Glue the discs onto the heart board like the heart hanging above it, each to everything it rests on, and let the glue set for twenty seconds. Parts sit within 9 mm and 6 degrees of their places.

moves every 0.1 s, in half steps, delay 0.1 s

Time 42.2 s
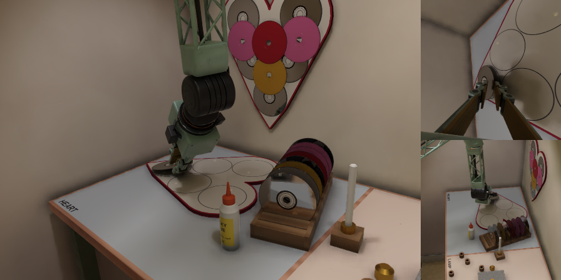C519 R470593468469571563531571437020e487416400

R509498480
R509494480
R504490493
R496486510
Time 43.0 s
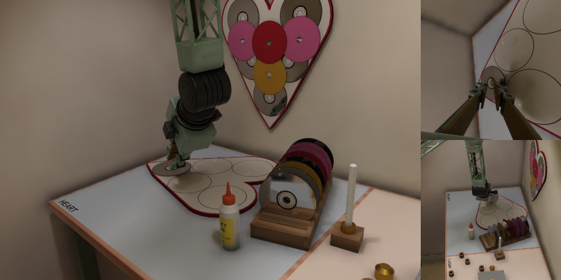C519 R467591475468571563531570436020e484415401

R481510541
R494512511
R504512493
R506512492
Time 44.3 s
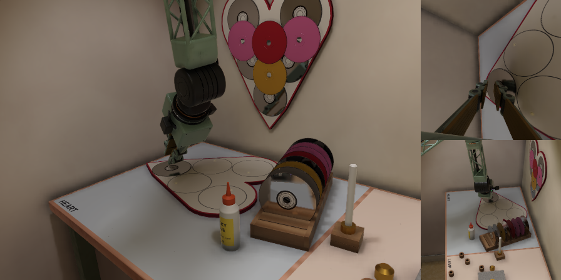C519 R466589479468571562539570440020e480413402

R552470444510466487500
R555470444510466487500
R556472443509466486500
R555474444509466486500
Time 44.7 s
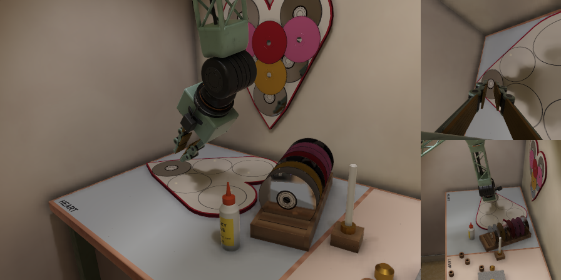C519 R477582468461570559558569457020e492409392

R555472442510466485500
R558474442510466485500
R558474442509466486500
R556474443507464485500
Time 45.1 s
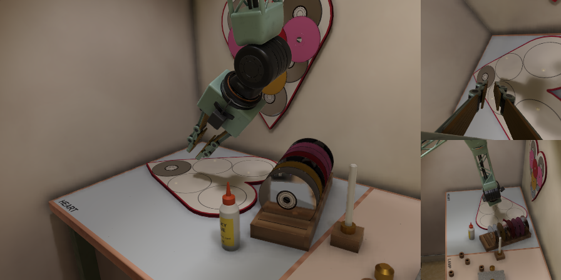C519 R488577456456571555574564477020e501405381

R556474443507464485500
R558472442509466483500
R558474442509466486500
R558474442509466486500
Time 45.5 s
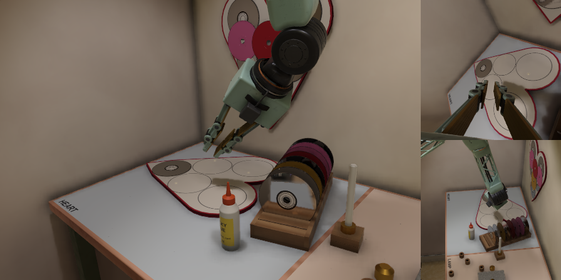C519 R500571444451572548583556501020e508401371

R559476443507466485500
R556474443509466483500
R556474443509466483500
R556476440507466485500
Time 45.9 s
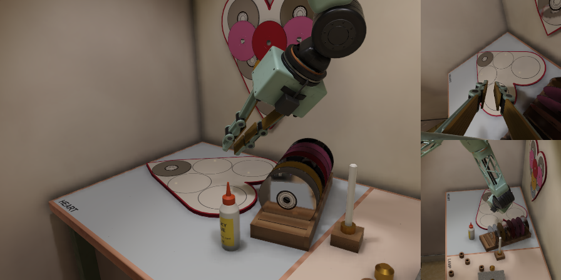C519 R512566432449575542586545524020e513398362

R556478440507466485500
R556478443507466485500
R556478443509466483500
R556480443509466483500
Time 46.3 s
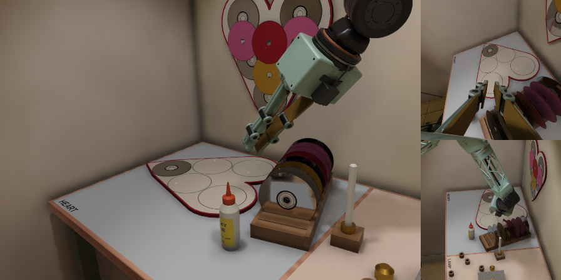C519 R523561420448578535582533547020e517395354

R553486440507466485500
R552492444507466485500
R551498443507464485500
R546506444509466483500
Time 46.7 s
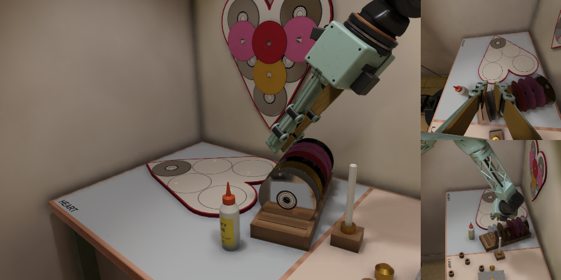C519 R534558408449581529571521567020e519393347

R545518446509466483500
R539526448507466485500
R529526461506472486500
R519522471504480490500
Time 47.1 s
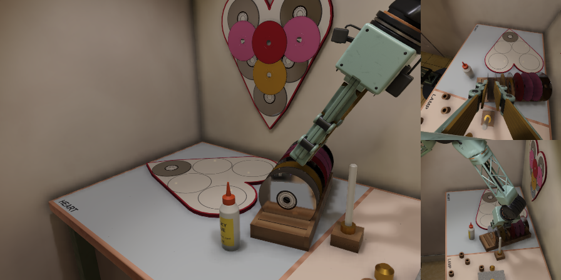C519 R543560397452585523554508584020e523394342

R507512485502488493500
hold
hold
hold
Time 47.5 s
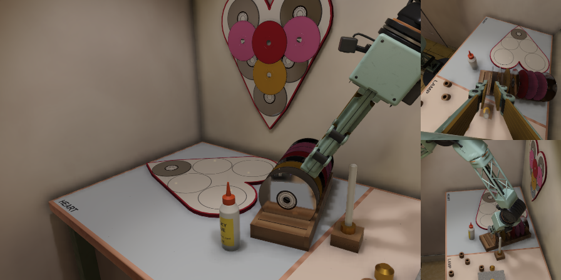C519 R546563393454586521546503589020e525395341

R493518504
R481534510
R477544511
R481536510500500500480
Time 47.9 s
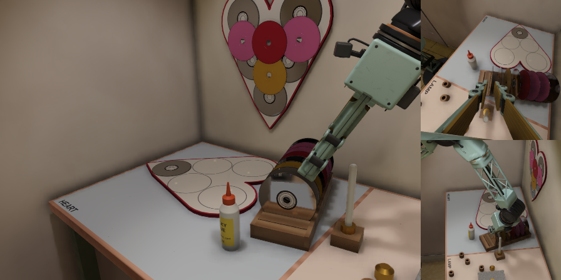C519 R544567394454586520546504589020e525396343

R487524504
R493512501
hold
R499500499
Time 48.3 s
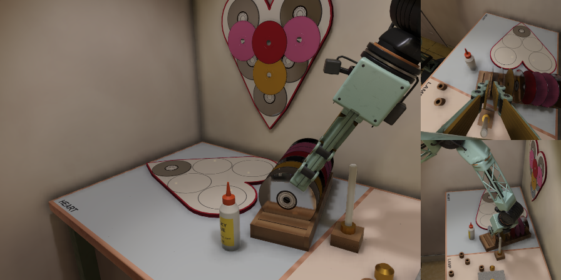C519 R541572395454586520546504589004e526399346

hold
hold
hold
hold
R501480501
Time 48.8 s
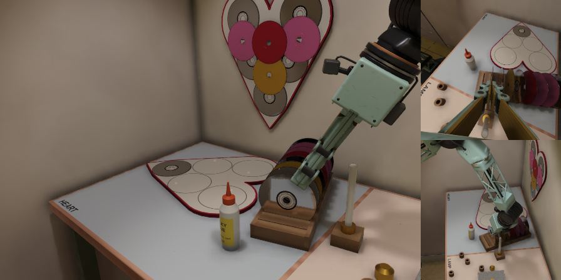C519 R541572395454586520546504589000e526399346

R501456501
R496426504
R490416510500502500500
R480434519496514507500
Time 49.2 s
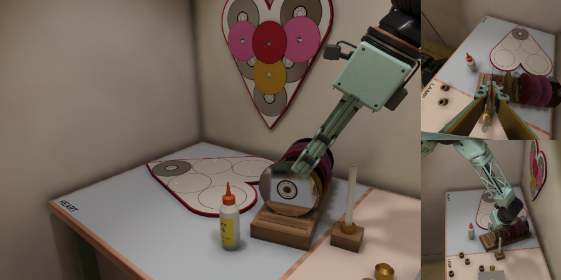C519 R541564395454587521546503589000e522393344

R474468531491526514500
R470494540491532520500
R468498542493534521500
R468502542493534518500
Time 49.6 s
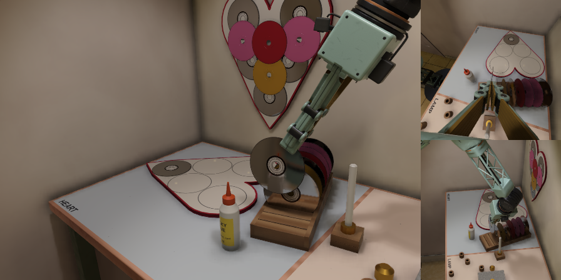C519 R536555401452585523559511580000e517388344

R468506542494534517500
R468510545493534515500
R471510548491536517500
R471510550491536517500
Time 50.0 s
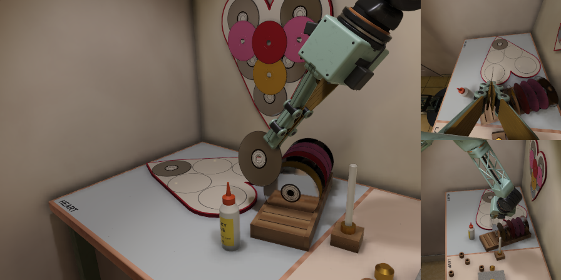C519 R529556410449581530574524563000e517390348

R471510550494534517500
R472510549494534517500
R475512552493536515500
R475514552493536515500
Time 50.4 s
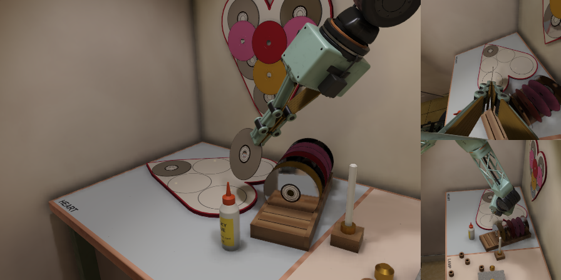C519 R523558420448577537583537541000e516393352

R475514552493536515500
R475514552493534515500
R475512552493534515500
R476512553493536515500
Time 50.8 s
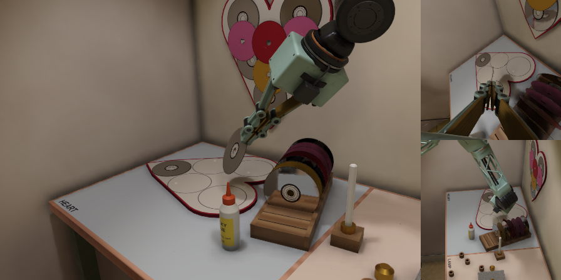C519 R518560431449574545586549517000e514395358

R476512553493536515500
R475514552493534515500
R475514552493534515500
R475514552493536515500
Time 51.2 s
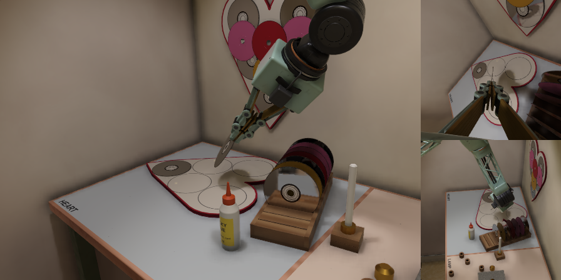C519 R513563442453571552581558493000e512397363

R476514553491536517500
R475514552491534517500
R478514552493534515500
R476514550491536514500
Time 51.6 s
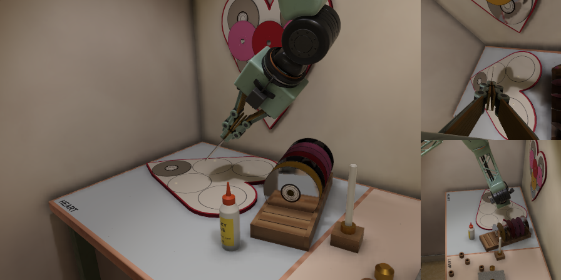C519 R508566453458570558569566470000e508400370

R476514550491536514500
R476514550491534514500
R478514549491534514500
R476514548493534515500
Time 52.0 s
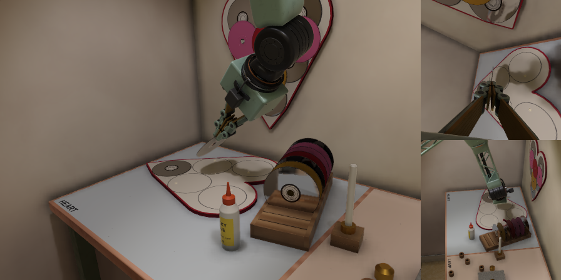C519 R503569464465570563551570450000e502401377

R478516546491534514500
R482516536493530513500
R488512525494522508500
R496506513499512504500
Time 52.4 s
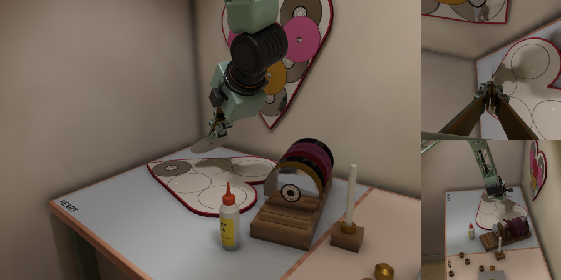C519 R498572473472571565530571436000e495402384

hold
hold
hold
R499516501
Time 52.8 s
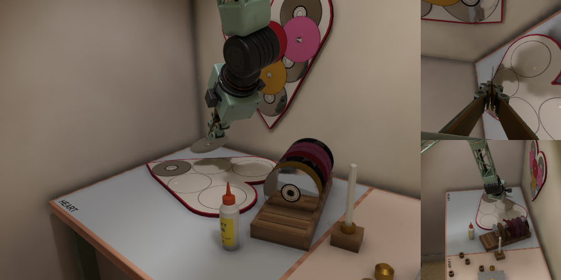C519 R498573475475571566525571434000e494403385

R499530501
R500532500
R501520499500500500514
R500510497
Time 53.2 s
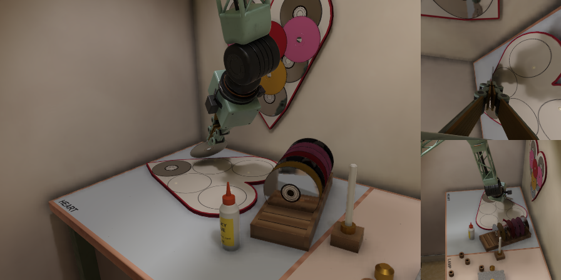C519 R498578475474571566525571434000e495407387

hold
hold
R501502499
R504520487
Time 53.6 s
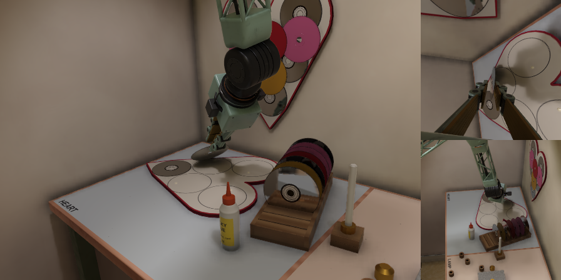C519 R498579474474571566525571434020e496408388

R510538473
R512550472
R510554476
R505548485
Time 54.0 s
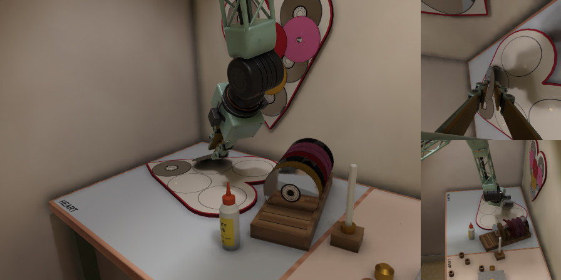C519 R499585470474571566525571434020e500412388

R503536489
R506518489
R507508485
R507500479
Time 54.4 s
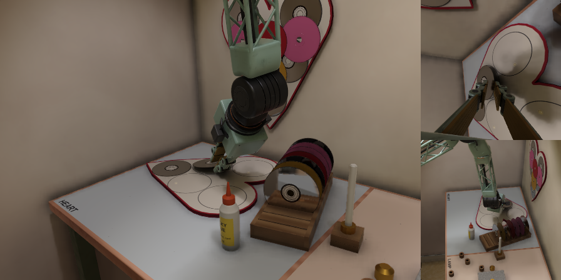C519 R500593468474571566525571434020e504419390

R507496479
R503490489
R496486510500500500500
R481488546
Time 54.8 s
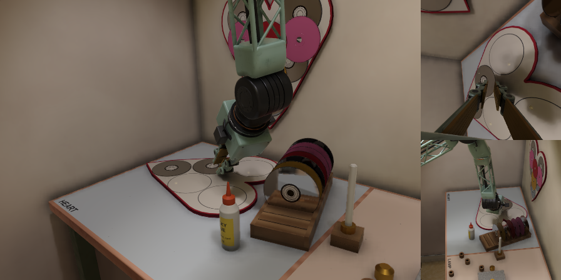C519 R502592464474571566525571434020e506418387

R472494574
R466504586
R470508576
R484510544
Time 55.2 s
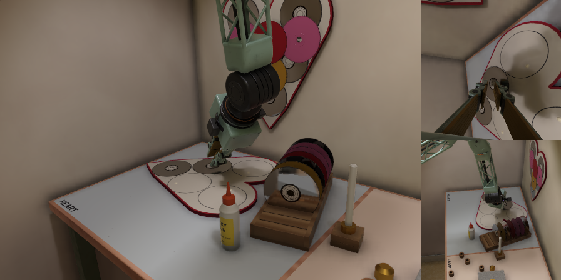C519 R497591477474571566526571434020e498418394

R497512511
R503510492
R503512492
hold
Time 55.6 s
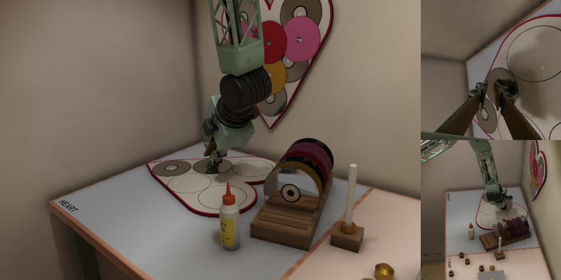C519 R495593482474571566525570434020e496421397

R501504499
hold
hold
R499490504
R499476504500498500500
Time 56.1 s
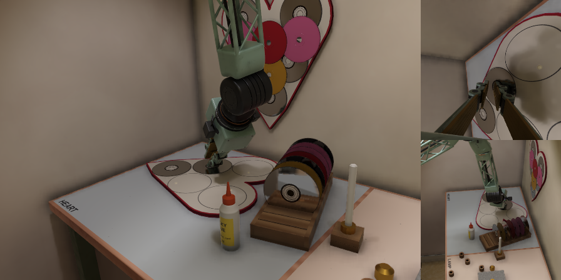C519 R495594481474571566525571434020e497421397

R509468489503488494500
R520468469506478489500
R528470457509470486500
R532468453510466485500
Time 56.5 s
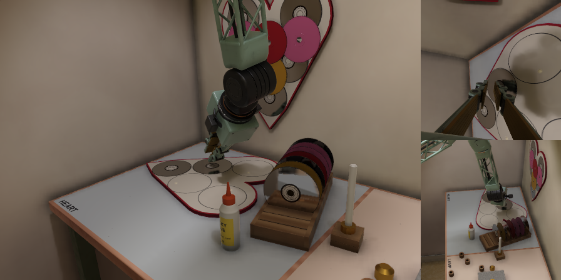C519 R497589479472570565533571438020e498417393

R533468451510464485500
R535468450509464486500
R535470447509464486500
R535470447509464486500
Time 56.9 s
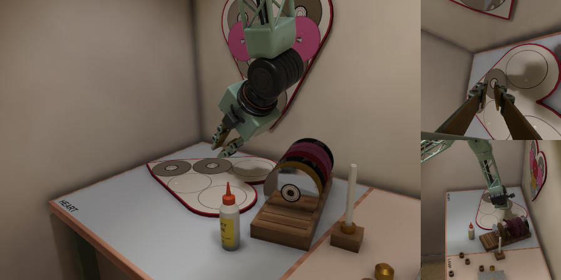C519 R503582469465569563555570453020e505413384

R535470447507464485500
R534470448507464485500
R535470447509464486500
R536472446509464486500
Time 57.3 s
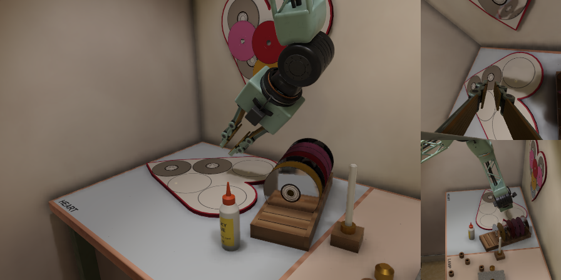C519 R510576458458570558572565474020e511409375

R535472447507464485500
R534470448509464483500
R536470448509466483500
R536472446509466486500
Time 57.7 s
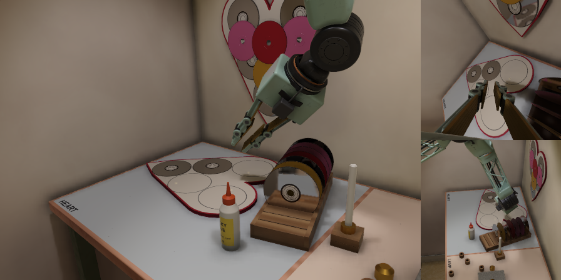C519 R517569447453571552583556498020e515405367

R535472447509464486500
R536474448507464485500
R536474448507464485500
R535476447507464485500
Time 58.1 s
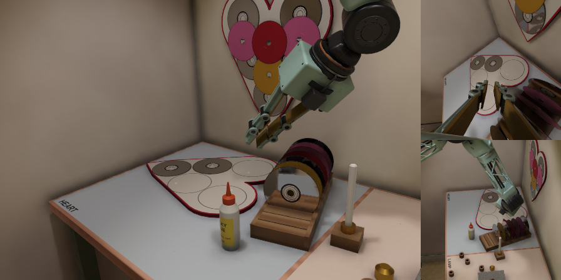C519 R525564436449574545586546522020e518401360

R538478447507464485500
R536480448509466483500
R539484448509466483500
R538488447507464485500
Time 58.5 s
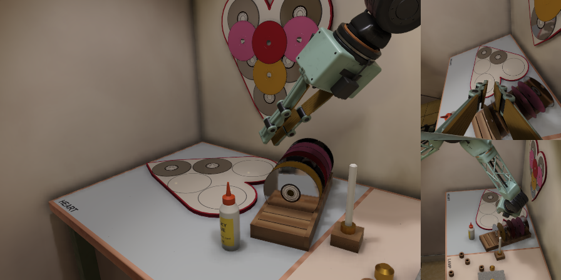C519 R533559425448577537582534546020e520398353

R538496447507464485500
R538500447507466485500
R536506448509466483500
R536512451507464482500
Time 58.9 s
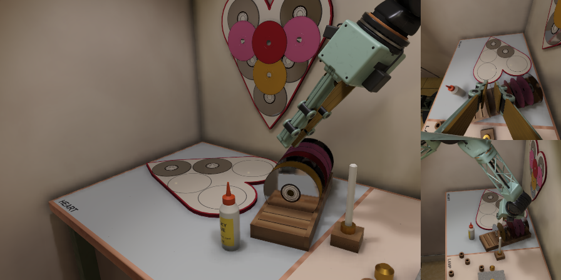C519 R541557413449580530571521567020e522397348

R532520453506464483500
R528524457506466483500
R522524465506472486500
R515518475503480489500
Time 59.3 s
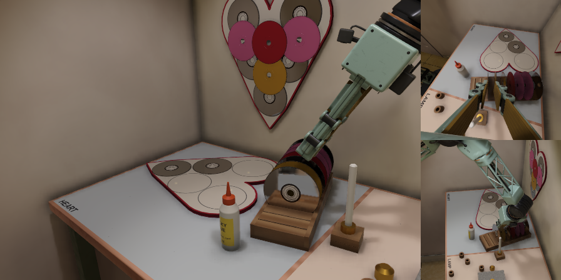C519 R548561404452584523554508584020e525398346

R507510487502488493500
hold
hold
hold
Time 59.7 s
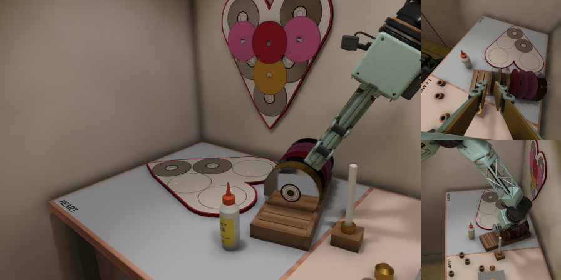C519 R550563400454586521546503589020e525398345

R490518504
R481536510
R477546511
R480536508500500500480
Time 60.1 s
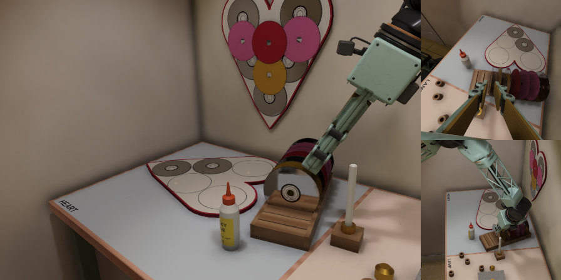C519 R548567401454586520546504589020e526400347

R486522505
R491512503
hold
hold
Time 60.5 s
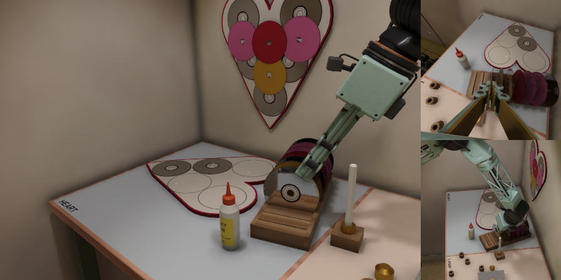C519 R545572402454586520546504589000e526402349

hold
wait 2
R500482500
R499456501
R496426504
